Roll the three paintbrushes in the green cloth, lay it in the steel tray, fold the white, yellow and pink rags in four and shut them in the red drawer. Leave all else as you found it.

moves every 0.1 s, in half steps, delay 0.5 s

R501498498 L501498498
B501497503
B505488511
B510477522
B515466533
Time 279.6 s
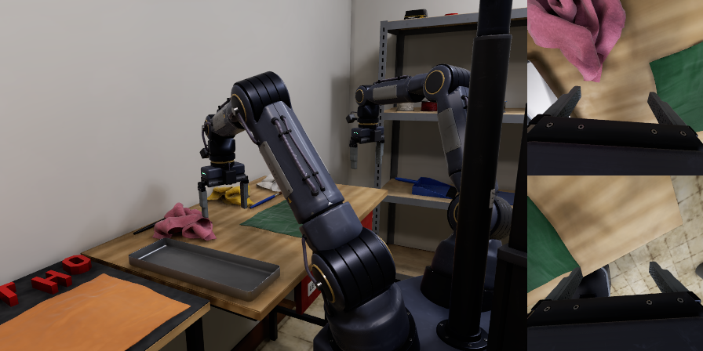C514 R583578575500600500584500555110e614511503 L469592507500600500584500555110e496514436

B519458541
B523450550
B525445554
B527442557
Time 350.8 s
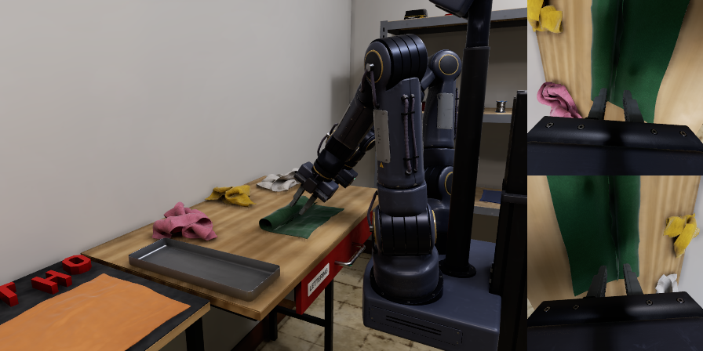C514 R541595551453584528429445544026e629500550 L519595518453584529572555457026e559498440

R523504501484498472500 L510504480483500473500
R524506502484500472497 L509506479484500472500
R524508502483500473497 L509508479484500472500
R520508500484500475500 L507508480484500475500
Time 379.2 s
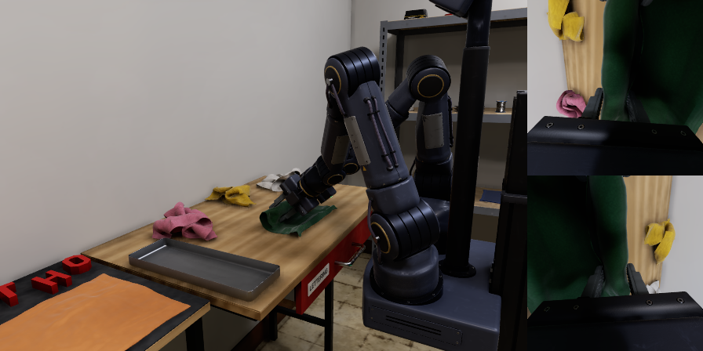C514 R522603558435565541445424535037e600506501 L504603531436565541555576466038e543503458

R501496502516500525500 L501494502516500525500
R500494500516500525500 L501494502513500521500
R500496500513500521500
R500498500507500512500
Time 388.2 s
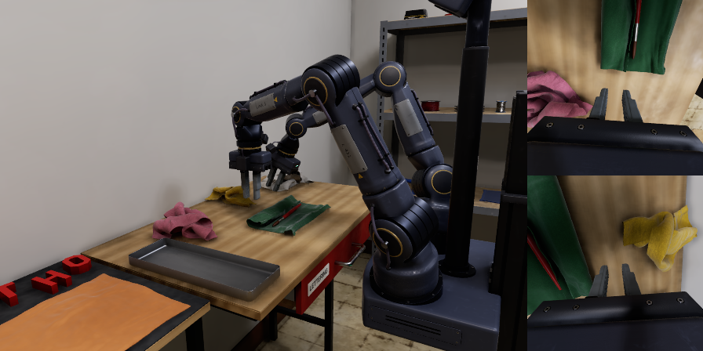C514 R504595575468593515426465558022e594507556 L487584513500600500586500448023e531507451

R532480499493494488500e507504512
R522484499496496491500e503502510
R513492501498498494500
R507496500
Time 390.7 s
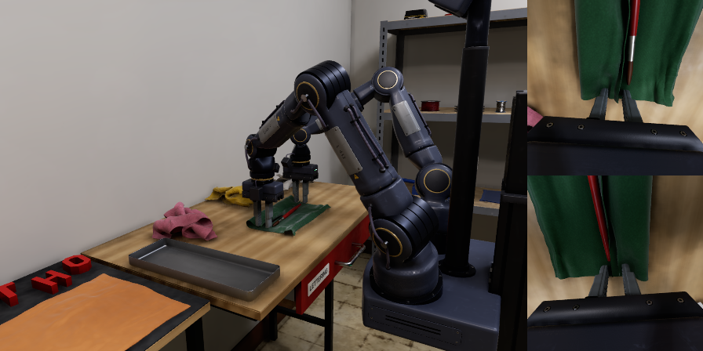C514 R527608572500600499415500552022e596511567 L495607517500600500586500448023e528509458

hold
L500498500500500500494
R502500499500500500494
L502500499500500500497
R502498499500500500497
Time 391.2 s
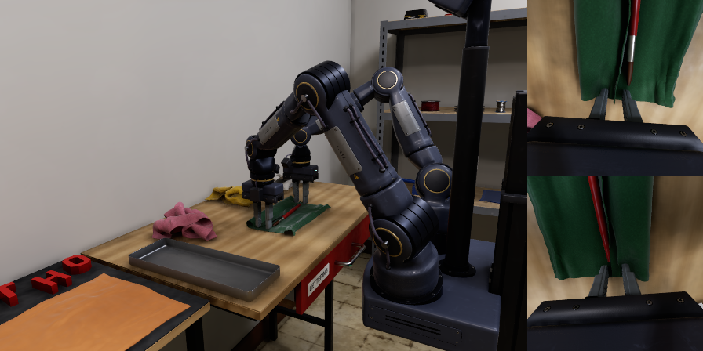C514 R527608572500600499415501552022e596511567 L495607517500600500586500448021e528509458

L502498499500500500497
R500498500501500502497
hold
R502500499500500500500
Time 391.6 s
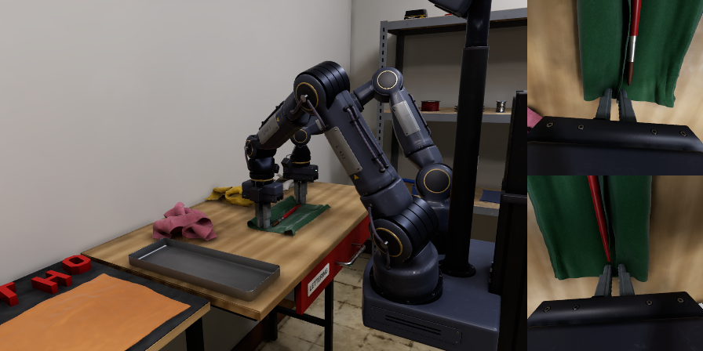C514 R527608572500600499415501552010e596511567 L495607517500600500586500448006e528509458

hold
hold
R502498499500500500504
hold
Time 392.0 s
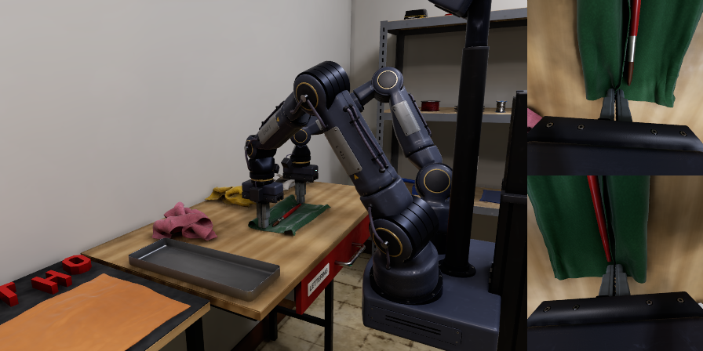C514 R527608572500600500415500552002e596511567 L495607517500600500586500448003e528509458

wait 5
R503486498 L503488498
R506476498 L505478496
R508474497 L506476495
R509482496 L508482494
R510490493 L511490492
R511494492 L517494490
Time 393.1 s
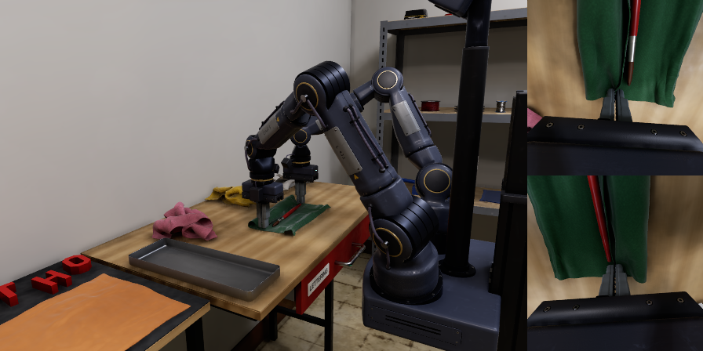C514 R527608572500600499415500552002e596511567 L495607517500600500586500448003e528509458

R514496492 L521496487
R516496491 L522496486
L514498492
hold
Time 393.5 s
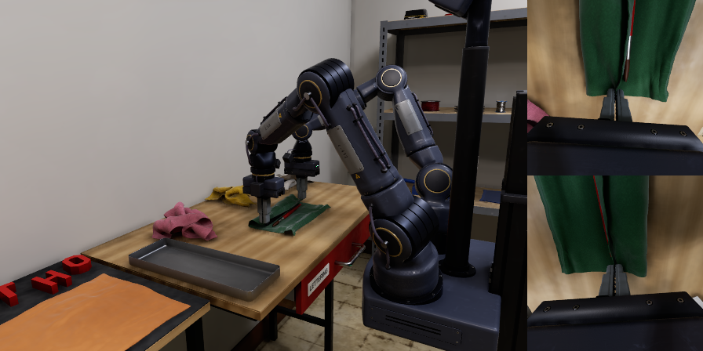C514 R529603571500600500415500552002e599510566 L496603517500600500586500448003e530508456

R502500499 L502500499
hold
R502498499
hold
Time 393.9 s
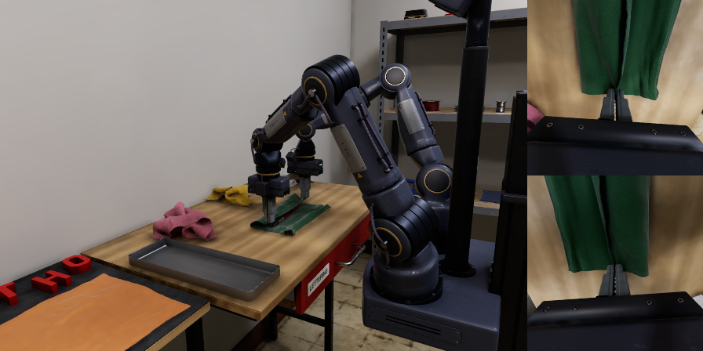C514 R531602570500600499415500552002e601508566 L500602514500600500586500448003e532507453

R502500499 L503500498
R506502498 L508502494
R509506496 L511504492
R509508496 L511508492
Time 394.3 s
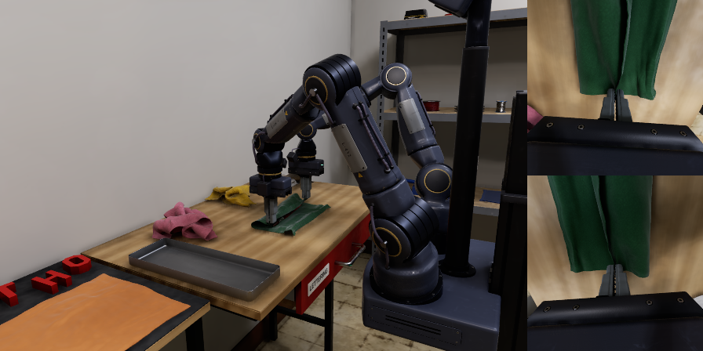C514 R532602569500600499415500552002e601508565 L501602514500600500586500448003e532506452

R508510497 L507512492
R506516498 L504516495
R503518498 L503518498
R502518499 L502516499
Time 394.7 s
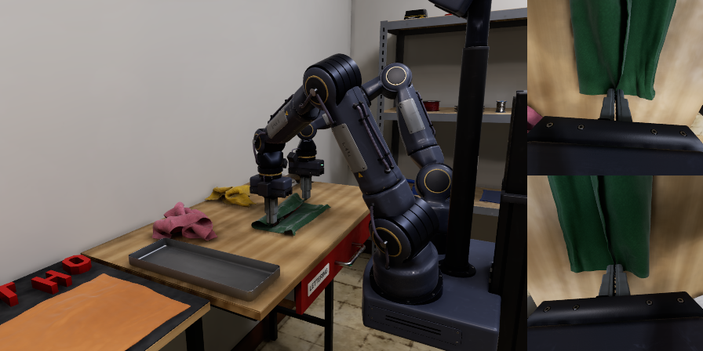C514 R532603569500600499415500552002e602508565 L501603514500600500586500448003e532506452

R500512500 L500512500
R500506500 L496506501
R497506502 L492502503
R492504506 L488502507
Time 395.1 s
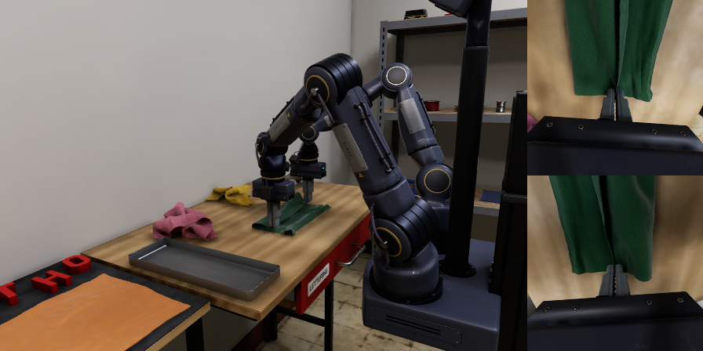C514 R533606568500600499415500552002e601508566 L503606512500600500586500448003e532506452

R490502507 L484502509
R490502507 L484502509
R490502507 L484502509
R489502505 L484502509
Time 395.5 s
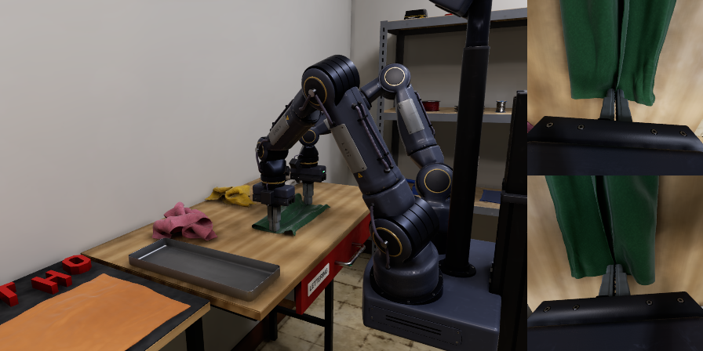C514 R533608568500600500415500552002e600509566 L502608512500600500586500448003e531507453

R489502505 L486502508e498504514
R490502507 L486502508
R490502507 L486502508
R490502507 L486502508
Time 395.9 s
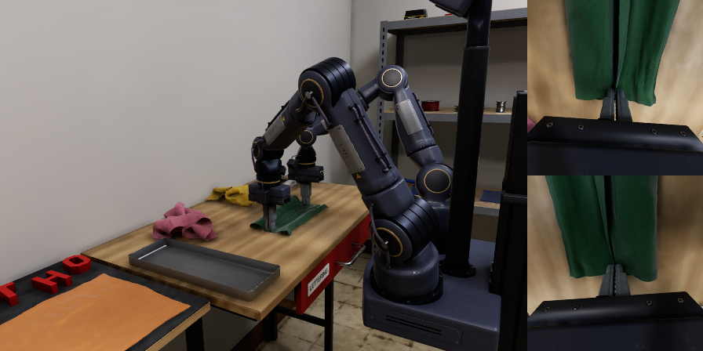C514 R531608570500600499415501552002e599510567 L499608514500600500586500448003e530508455

R490502507 L486502508
R490502507 L486502508
R491502504 L488502507
hold
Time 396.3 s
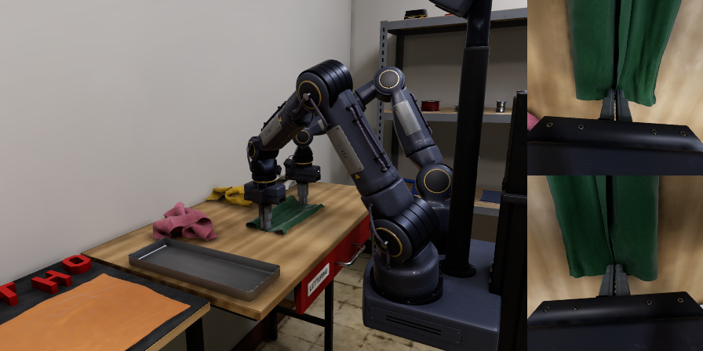C514 R529608571500600499415501552002e597511567 L496608516500600500586500448003e529509458

R498502501
hold
hold
R522502486 L521502487
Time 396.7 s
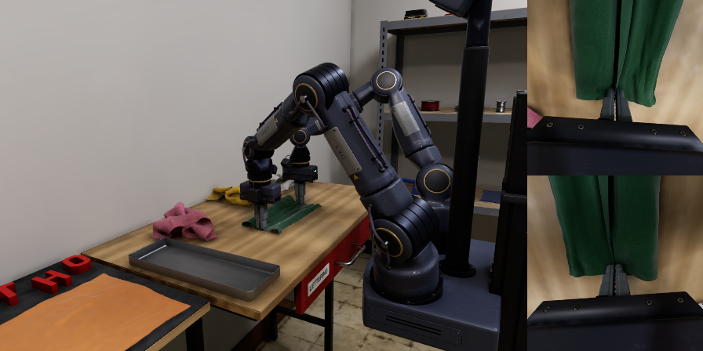C514 R527608573500600499415501552002e595512568 L493608518500600500586500448003e527510460

R543502474 L541502475
R551502468 L551502468
R548502470 L548502470
R541502475 L541502475
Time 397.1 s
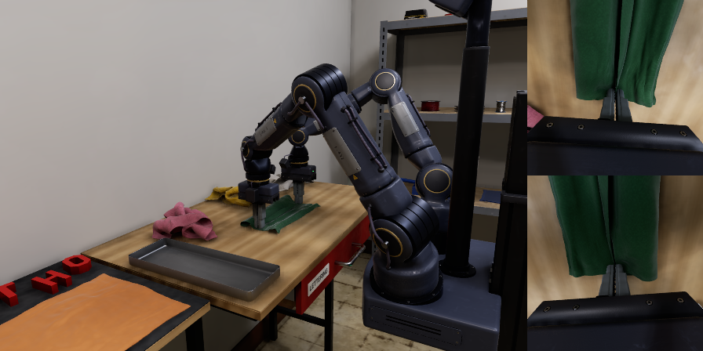C514 R526608573500600499415501552002e594512568 L492608519500600500586500448003e527511460

R536502478 L536502478
R531502482 L531502482
R527502483 L525502484
R521502487 L521502487
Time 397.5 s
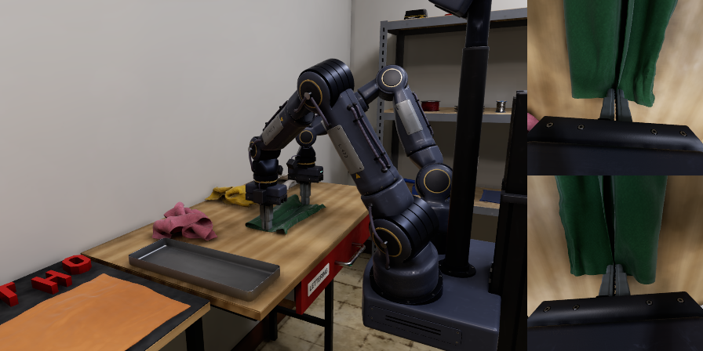C514 R532608569500600500415500552002e600509566 L499608515499600500586501448003e530508456

R513500491 L516502491
R508496494 L511496495
R506492495 L505492496
R503494498 L502494499
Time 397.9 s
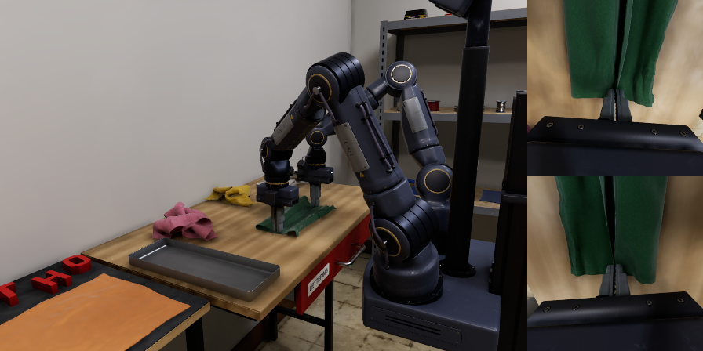C514 R540608565500600500415500552002e606507565 L506608510499600500586501448003e534506451

R498496501 L498496501
R494498505 L495498504
R492498506 L492498506
R488500507 L486498508
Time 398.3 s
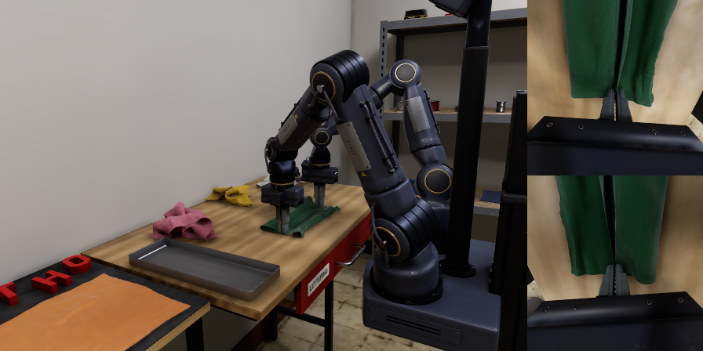C514 R542608563500600500415500552002e608506564 L509608509500600500586500448003e535505449

R484500509 L484500509
R481500511 L481500511
R479498513 L479500513
R488498507 L488498507
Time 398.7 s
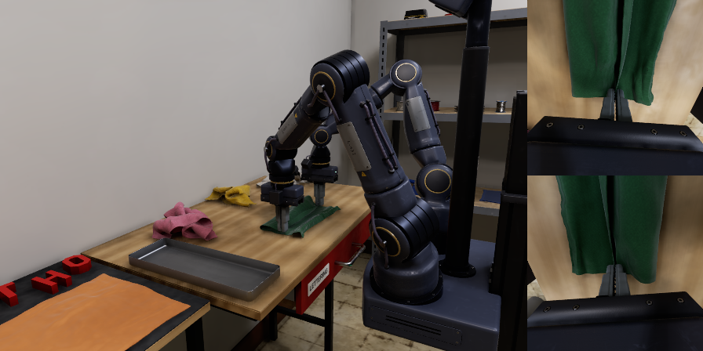C514 R542607563500600499415500552002e608506564 L508607509500600500586500448003e535505450

R497498502
L502498499
hold
R502500499500500500514 L502500499500500500513
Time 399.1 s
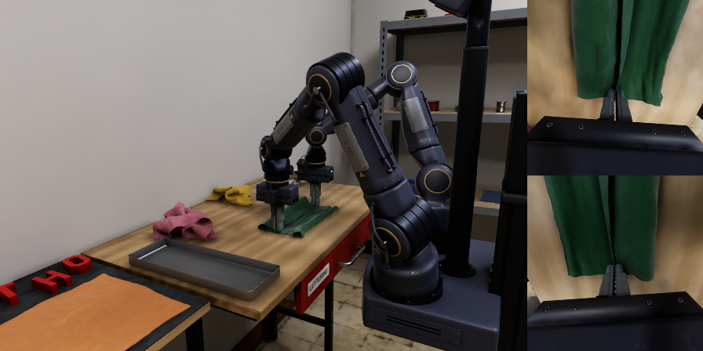C514 R538607566500600499415501552002e605507565 L505607511500600500586500448003e533506452

hold
hold
hold
hold
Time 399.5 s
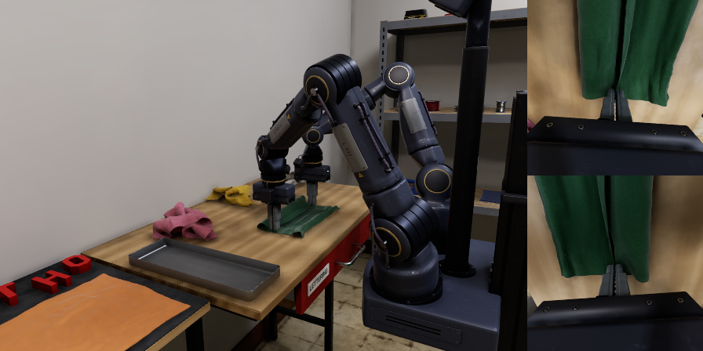C514 R537607567500600499415500552002e603508565 L503607512500600500586500448003e532506453

hold
R502496499 L502496499
R502484499 L502484499
R503472498500500500504 L503472498500500500505
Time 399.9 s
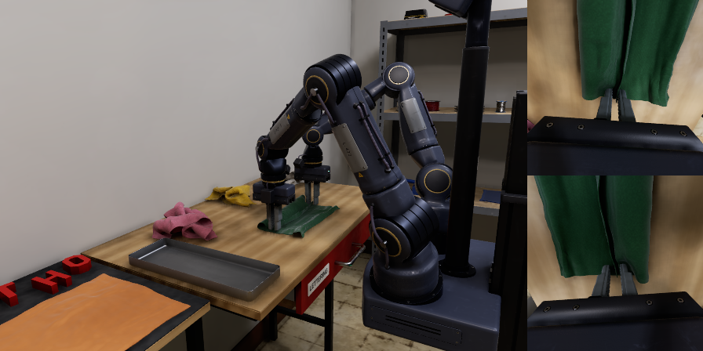C514 R537607567500600499415501552016e603508565 L503607512500600500586500448015e532506453

R505466496 L506466498
R506468495500500500505 L508468497
R513478488 L515480494
R522492479 L525494490
R531500468 L538500485
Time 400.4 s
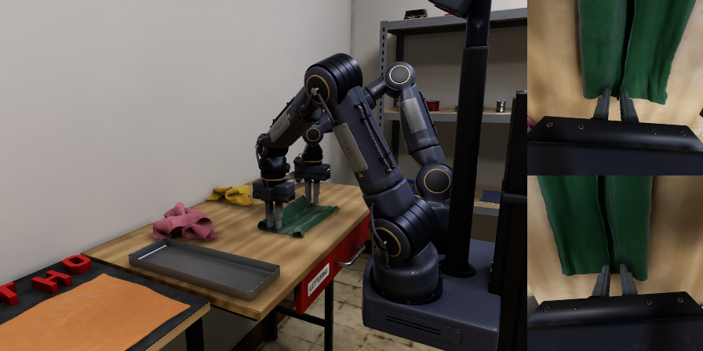C514 R537605567500600499415501552016e604507565 L503605512500600500586500448016e533506452

R538500460 L548500485
R541500455 L553500484500500500503
R538500457500500500503 L551502485
R533502464 L543502488
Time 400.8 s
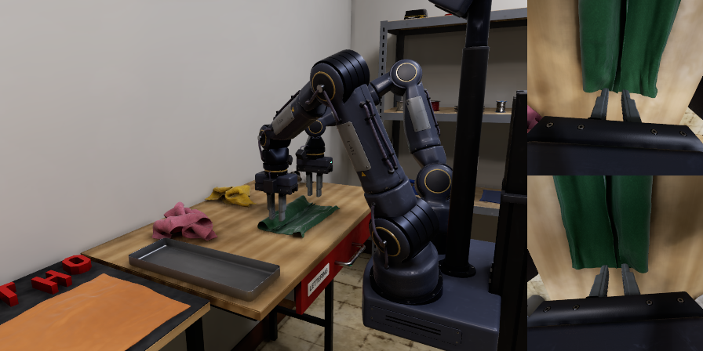C514 R539600565500600499415501552021e608506564 L505600511500600500586500448021e535505449

R524502475 L531502492
R515508484 L521506495
R509512491 L512512496
R504518495 L506520498
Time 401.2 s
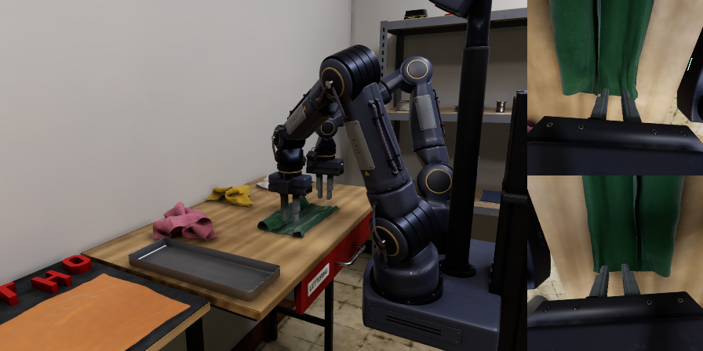C514 R548600555500600500415500552021e616503560 L517600508500600500586500448021e540503444

R504526495 L505526496
R504532495 L505530496
R503532498 L502530499
R502520499 L502520499
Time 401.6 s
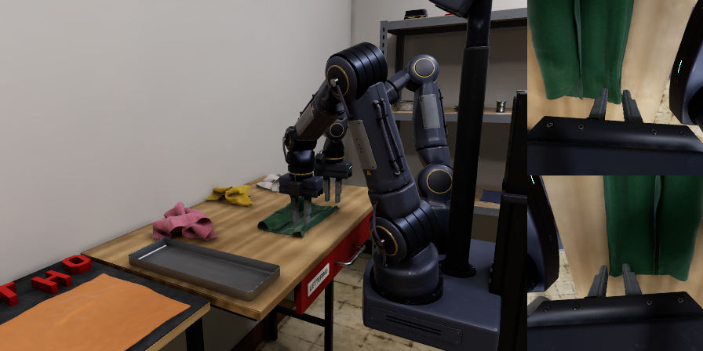C514 R551602551500600499415500552024e618503560 L522602507500600500586500448024e541502443

L502506499
hold
hold
R500500500500500500497 L500502500500500500497
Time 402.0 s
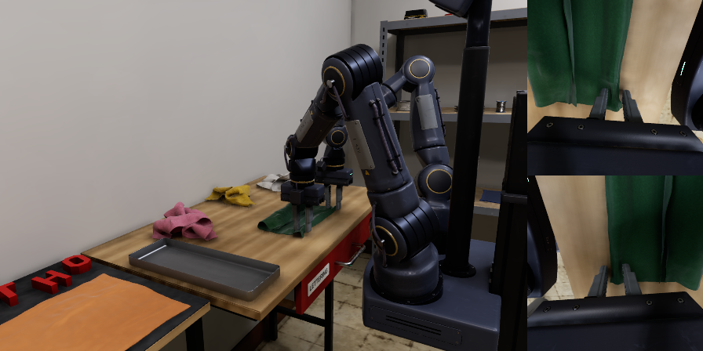C514 R551607551500600499415501552024e615503560 L522607506500600500586500448024e540503445

R498500501500500500494 L498502501500500500494
R498500501 L498502501
R497500502 L498502501
R497500502500500500494 L498502501500500500496
L497502502
R497500502500500500496 L497502502500500500496
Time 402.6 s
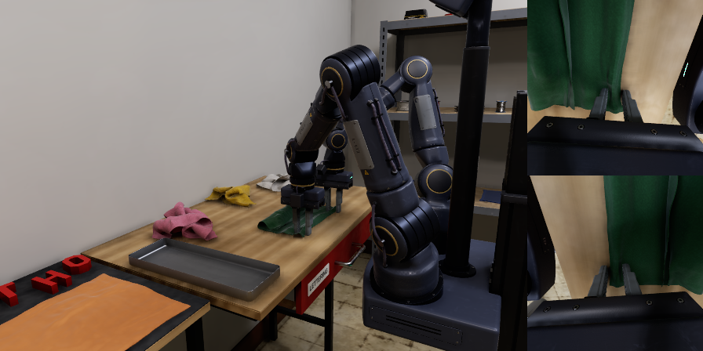C514 R551609551500600500415500552024e613504561 L522609506500600500586500448023e539503446

R495500504 L494502502
R497500502500500500497 L496502501500500500497
hold
R502502499500500500497
